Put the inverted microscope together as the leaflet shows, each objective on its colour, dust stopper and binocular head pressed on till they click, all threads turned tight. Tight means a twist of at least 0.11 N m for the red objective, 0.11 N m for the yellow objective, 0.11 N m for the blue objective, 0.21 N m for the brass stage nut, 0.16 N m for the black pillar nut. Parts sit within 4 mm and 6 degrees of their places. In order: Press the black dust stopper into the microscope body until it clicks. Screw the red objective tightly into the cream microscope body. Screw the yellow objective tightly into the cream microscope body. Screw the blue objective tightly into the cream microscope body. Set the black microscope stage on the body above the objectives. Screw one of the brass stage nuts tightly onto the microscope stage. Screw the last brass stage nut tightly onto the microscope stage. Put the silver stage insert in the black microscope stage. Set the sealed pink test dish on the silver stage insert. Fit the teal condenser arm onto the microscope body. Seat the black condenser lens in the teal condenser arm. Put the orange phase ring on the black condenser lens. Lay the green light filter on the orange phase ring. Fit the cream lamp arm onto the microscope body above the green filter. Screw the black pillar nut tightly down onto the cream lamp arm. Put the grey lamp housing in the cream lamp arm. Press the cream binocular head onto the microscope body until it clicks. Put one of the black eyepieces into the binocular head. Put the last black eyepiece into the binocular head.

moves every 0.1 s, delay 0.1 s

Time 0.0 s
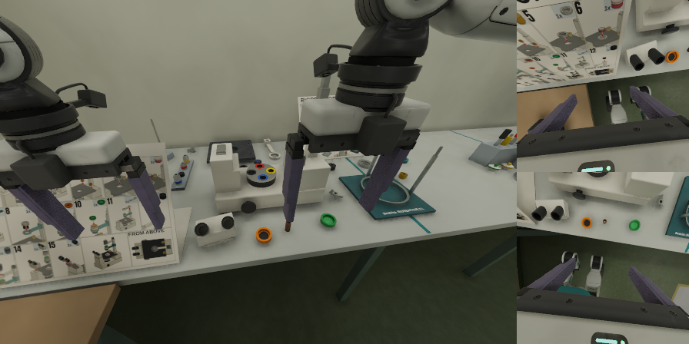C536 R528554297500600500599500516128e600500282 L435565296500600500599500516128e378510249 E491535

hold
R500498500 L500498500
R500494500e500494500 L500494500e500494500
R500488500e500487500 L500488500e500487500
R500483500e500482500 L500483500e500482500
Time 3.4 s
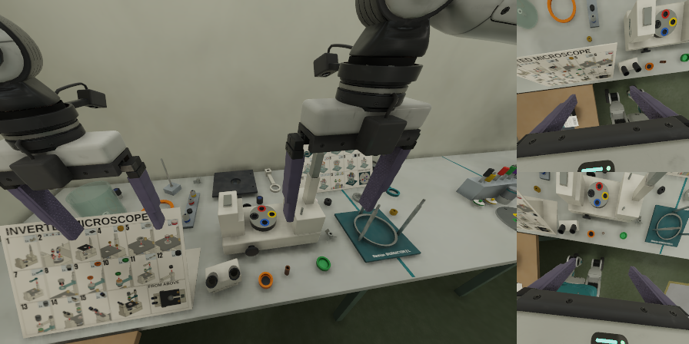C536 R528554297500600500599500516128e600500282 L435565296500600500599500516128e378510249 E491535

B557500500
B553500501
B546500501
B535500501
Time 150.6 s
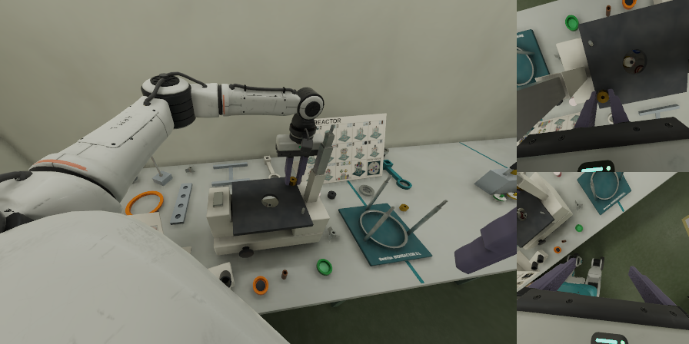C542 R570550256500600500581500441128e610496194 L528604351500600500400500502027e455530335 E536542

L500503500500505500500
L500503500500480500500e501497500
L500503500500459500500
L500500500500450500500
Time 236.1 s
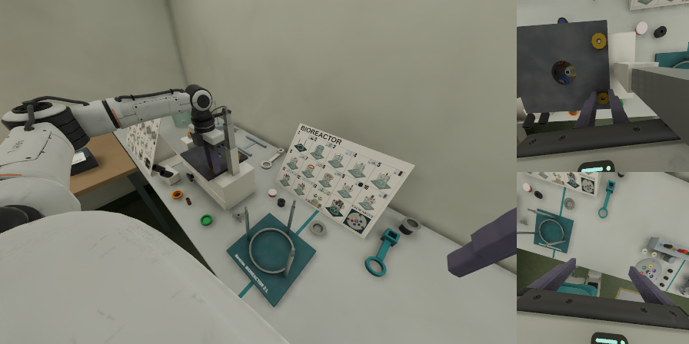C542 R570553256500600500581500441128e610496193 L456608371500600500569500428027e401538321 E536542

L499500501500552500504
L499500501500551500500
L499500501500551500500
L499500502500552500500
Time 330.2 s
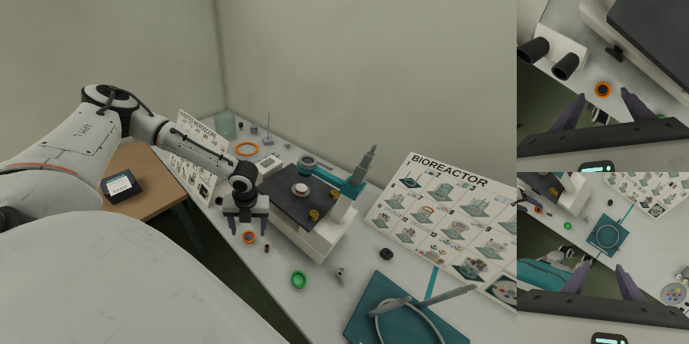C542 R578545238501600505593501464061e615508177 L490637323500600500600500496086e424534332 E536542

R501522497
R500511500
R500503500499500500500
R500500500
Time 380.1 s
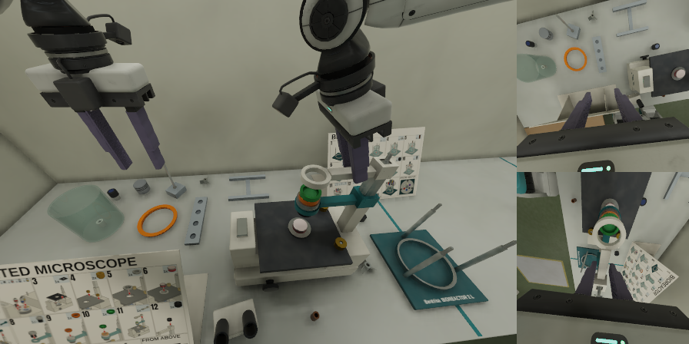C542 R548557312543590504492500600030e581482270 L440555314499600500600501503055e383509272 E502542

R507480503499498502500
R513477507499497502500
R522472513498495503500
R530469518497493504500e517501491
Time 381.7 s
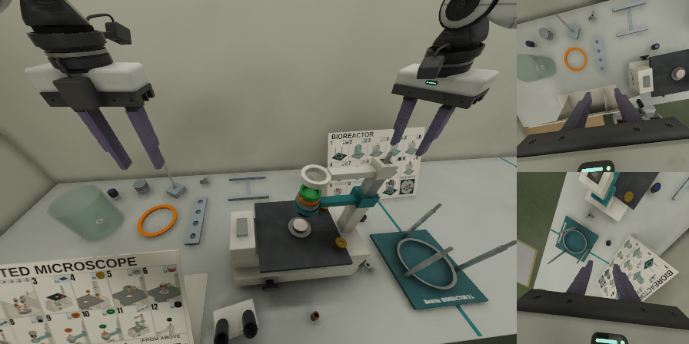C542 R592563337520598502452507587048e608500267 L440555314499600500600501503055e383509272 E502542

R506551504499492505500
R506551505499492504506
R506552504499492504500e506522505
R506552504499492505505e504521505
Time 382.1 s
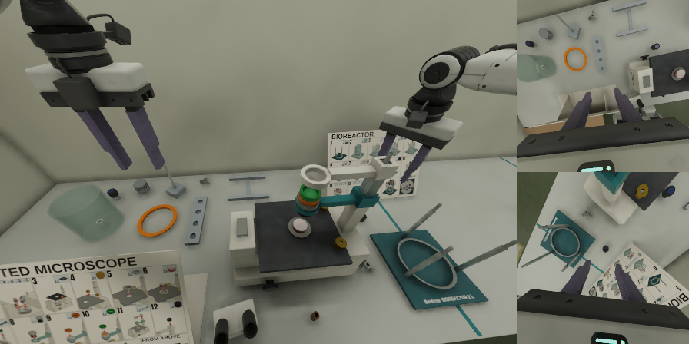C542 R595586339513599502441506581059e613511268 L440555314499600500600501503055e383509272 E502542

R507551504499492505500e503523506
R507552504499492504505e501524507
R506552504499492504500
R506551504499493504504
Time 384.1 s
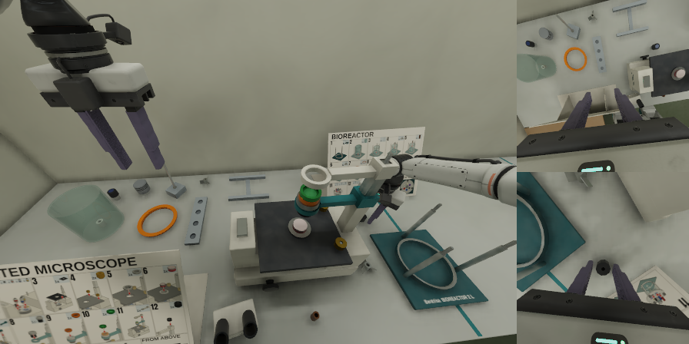C542 R600646343501600500424500565047e609542278 L440555314499600500600501503055e383509272 E502542

R500502500
hold
R500500500500500500478
hold
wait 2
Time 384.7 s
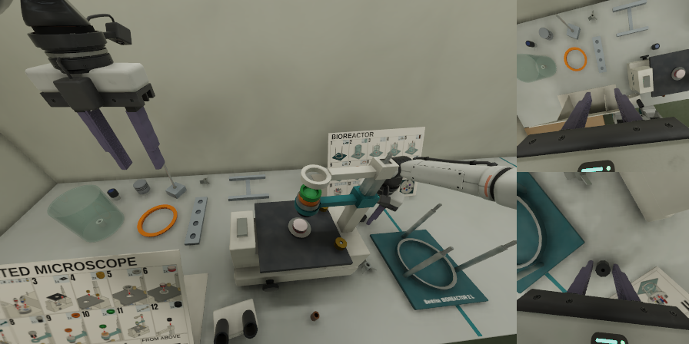C542 R600647343500600500424500565047e608543278 L440555314499600500600501503055e383509272 E502542

hold
hold
R500500500500500500492
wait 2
R500492500
R499484501
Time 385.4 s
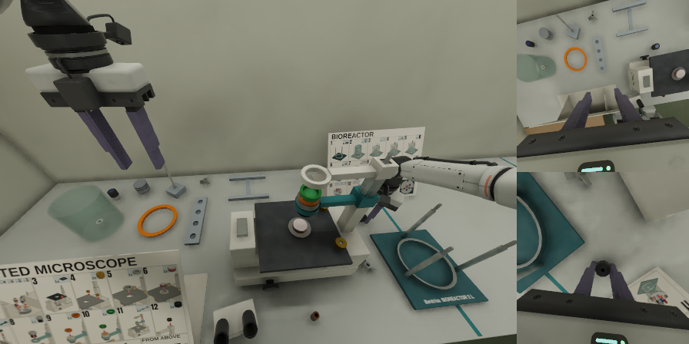C542 R600647343500600500424500565032e608543278 L440555314499600500600501503055e383509272 E502542

R493479503500499500500
R486477506499498500500e496486503
R477472510499496500500e491484508
R468468514500495500500e486484512
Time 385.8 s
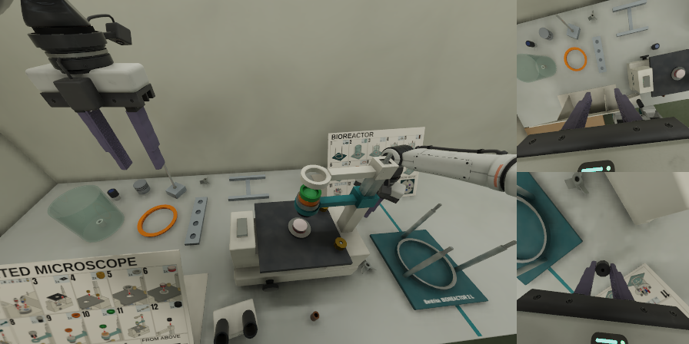C542 R595637345501600500422500563032e608538278 L440555314499600500600501503055e383510272 E502542

R464466516500495500500e483484512
R463465516500496500500e481486513
R464465516500496500500e479486513
R464465516500495501500e476486514
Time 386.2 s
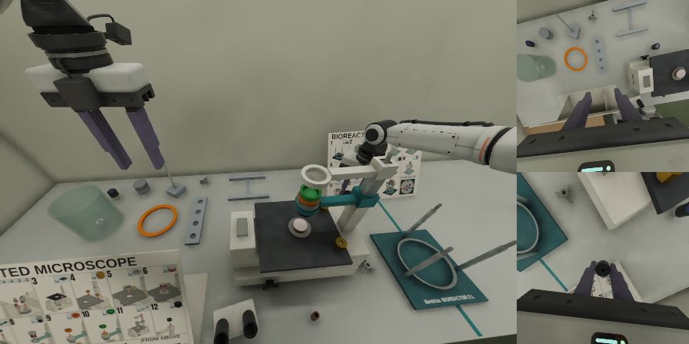C542 R578620353501600500417500556032e599529285 L440555314499600500600501503055e383509272 E502542

R464465516500495501500
R464465516500495500500
R465465515500495500500
R466463512500495500500
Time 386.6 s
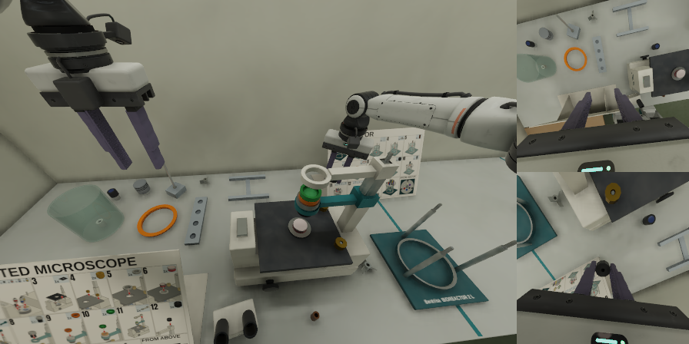C542 R562604360500600500413500549032e587524290 L440555314499600500600501503055e383509272 E502542

R469460506500494500500
R473456499500494500500e483479501
R481455489500494500500e496472494
R488455479500493500500e508471489
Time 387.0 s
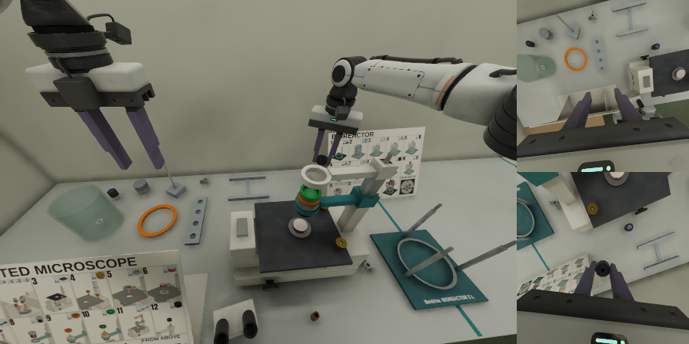C542 R550587360500600500409500542032e580518291 L440555314499600500600501503055e383509272 E502542

R497458472499494500500e519474483
R503461467499495501500e525475480
R508463463499495501500
R510465461499495500500
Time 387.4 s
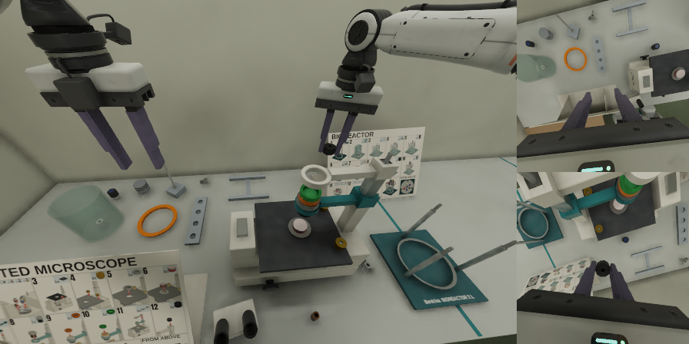C542 R550569347500600501406500534032e587506284 L440555314499600500600501503055e383509272 E502542

R511465461499495500500
R511465462499495500500e522484475
R510466462499495500500e519484475
R510466461498496500500e517487475
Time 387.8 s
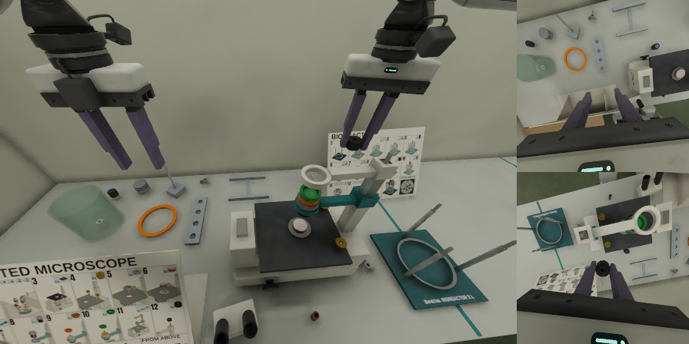C542 R554553330500600501403500526032e599498273 L440555314499600500600501503055e383509272 E502542

R511466462498496500500e516490476
R510467464499495500500e515492477
R508475470499496500500e512495482
R506486478499497500500e509498487
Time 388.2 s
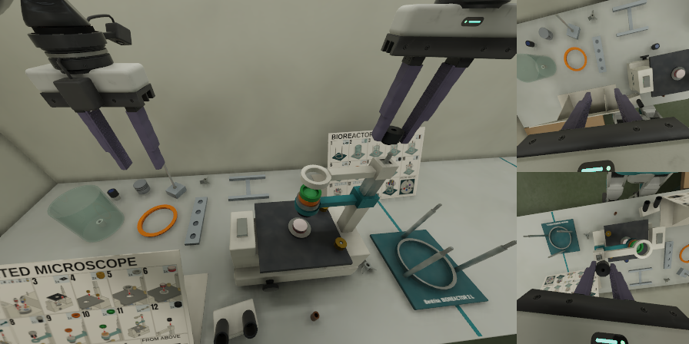C542 R558538314500600501402500519032e606493262 L440555314499600500600501503055e383509272 E502542

R504500487
R502509494
hold
R500502500
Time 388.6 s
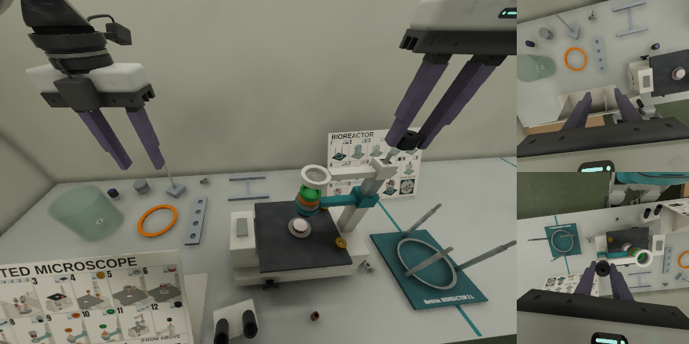C542 R560539309500600500402500517032e610493258 L440555314499600500600501503055e383509272 E502542

hold
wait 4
R501504504
R502508508
R502509510
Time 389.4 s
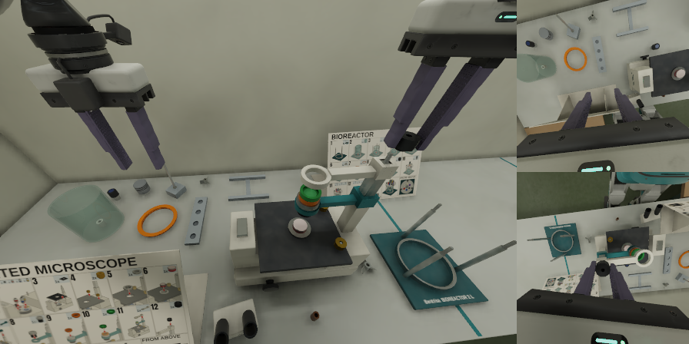C542 R560539309500600500402500517032e610494258 L440555314499600500600501503055e383509272 E502542

R501507509
hold
R500501501
hold
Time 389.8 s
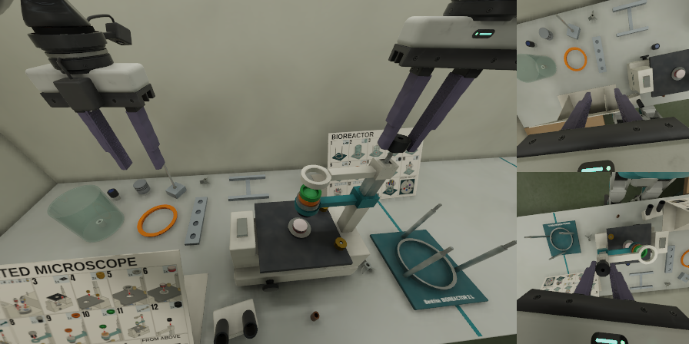C542 R561542313500600500402500518032e610495260 L440555314499600500600501503055e383509272 E502542

hold
R500501500
R500503500
R501504500
R501504500
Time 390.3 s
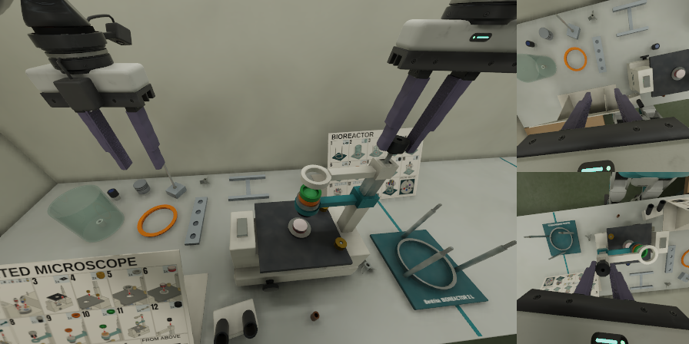C542 R561544313500600500402500517032e610496260 L440555314499600500600501503055e383509272 E502542

R500504500
R500505500
R500505500
R500505500
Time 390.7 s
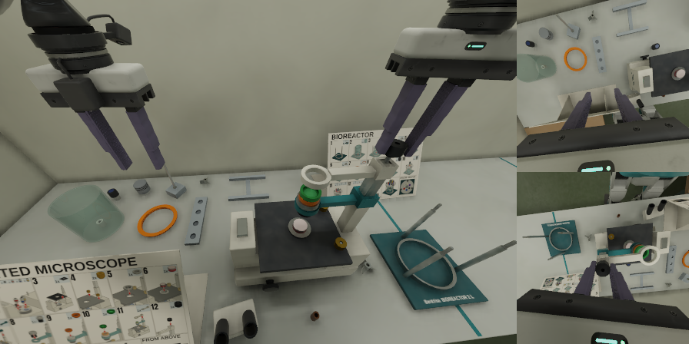C542 R561545313500600500402500517032e611496260 L440555314499600500600501503055e383509272 E502542

R500505500
R500504500
R501504500
R501505500
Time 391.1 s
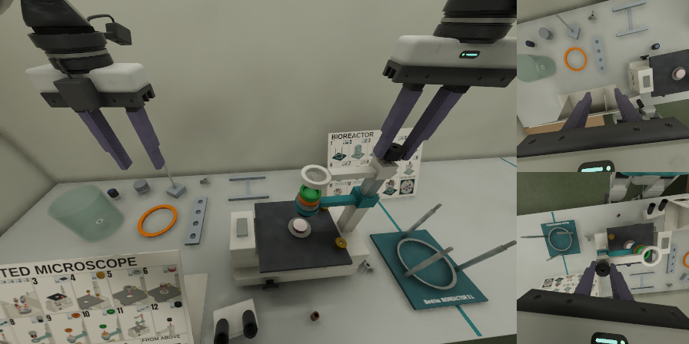C542 R561547313500600500402500517032e611497260 L440555314499600500600501503055e383509272 E502542

R501504500e501499498
Re500498498
hold
hold
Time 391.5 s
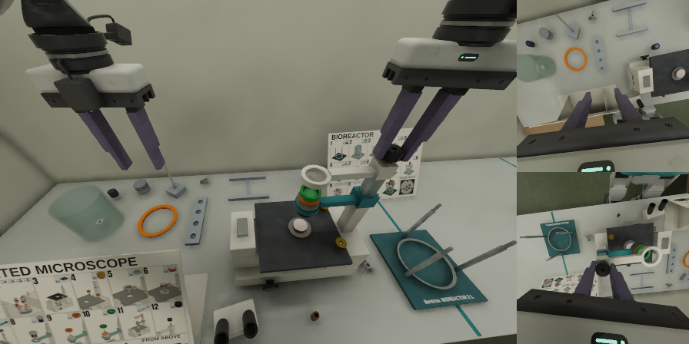C542 R561548313500600500402500517032e611497260 L440555315499600500600501503055e383509272 E502542

R501504500500522500500
R501504500500544500500e499494495
R501504500500551500500e498491494
R501504500500552500500e498492494
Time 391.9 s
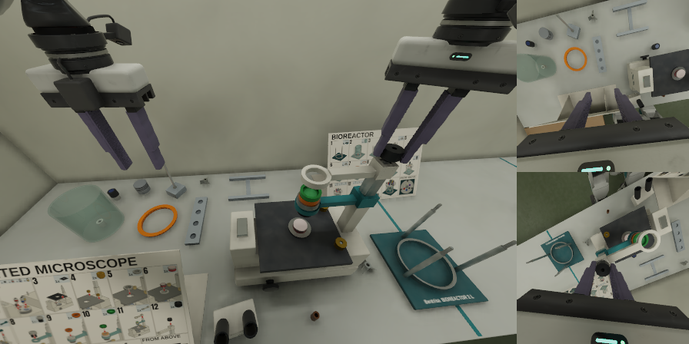C542 R561548313500600500417500556032e611495259 L440555315499600500600501503055e383509272 E502542

R501504500500553500500e497492494
R501504500500553500500e497491494
R501504500500552500500e497491494
R501504500500552500500e496491494
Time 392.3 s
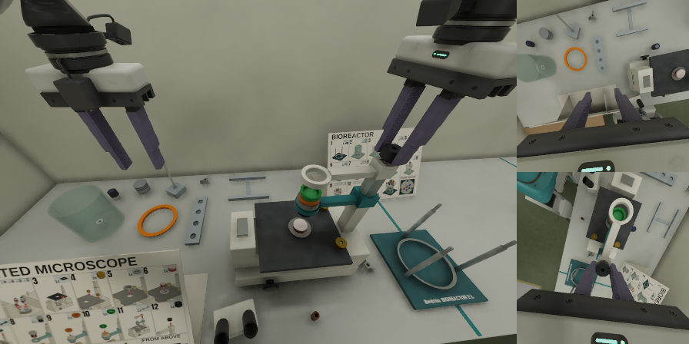C542 R561548313500600500492500600032e609490256 L440555315499600500600501503055e383509272 E502542

R501504500500553500500
R501504500500553500500e500498498
R501504500500552500500e501500499
R501503499500552500500e501501499
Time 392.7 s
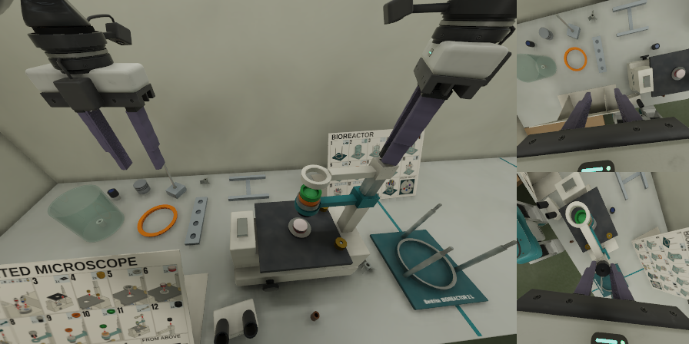C542 R561548313500600500559500581032e608488255 L440555315499600500600501503055e383509272 E502542

R501503499500552500500
R501503499500552500500e502501500
R501503499500553500500
R501503499500553500500e501502500
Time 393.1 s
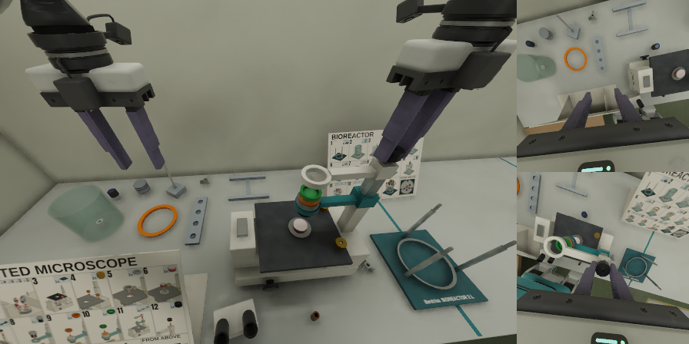C542 R561548313500600500600500505032e608488254 L440555314499600500600501503055e383509272 E502542

R501503499500552500500
R501503499500552500500e501502500
R501503499500552500500e503504502
R501503499500553500500
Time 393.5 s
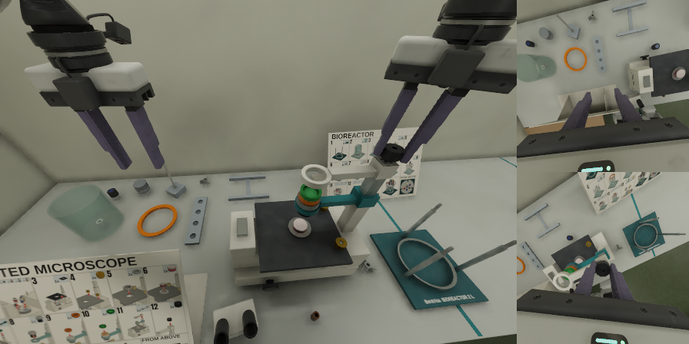C542 R561548313500600500574500432032e608488255 L440555314499600500600501503055e383509272 E502542

R501503499500553500500e501501500
R501503499500552500500
R501503499500552500500e500499499
R500503500500549500500e502502501
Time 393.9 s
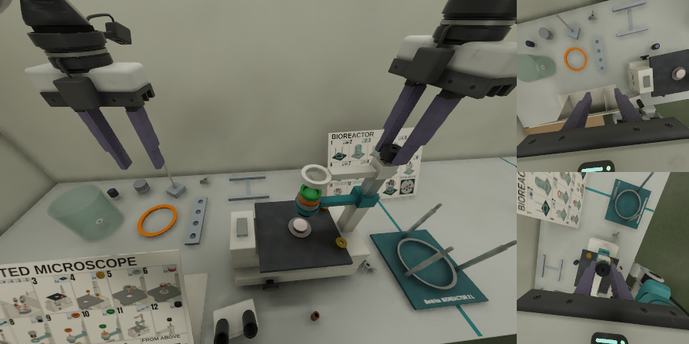C542 R561548313500600500513500401032e607488254 L440555314499600500600501503055e383509272 E502542

R501503500500530500500
R501503500500511500500
hold
hold
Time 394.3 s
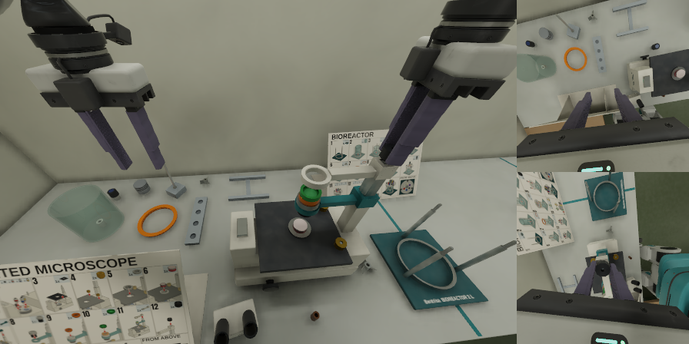C542 R561548313500600500476500403032e608488255 L440555315499600500600501503055e383509272 E502542

R501500500
hold
hold
hold
R500500500
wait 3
R500500500500500500510
R500501500500500500506
R500503500500496500500
R500503500500477500500
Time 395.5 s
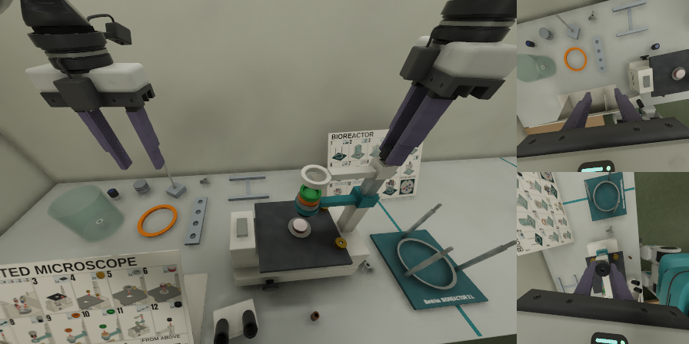C542 R561548313500600500476500403032e608488255 L440555314499600500600501503055e383509272 E502542

R500501500500457500500
R501500500500449500500e505509505
R501500500500448500500
R500500500500448500500
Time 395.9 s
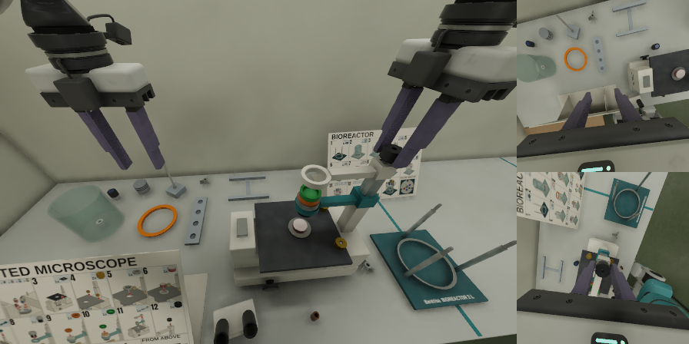C542 R561549313500600500530500405038e610492256 L440555314499600500600501503055e383509272 E502542

R500500500500447500500e503509505
R500500500500447500500
R500500500500448500500
R500500500500448500500e501507505
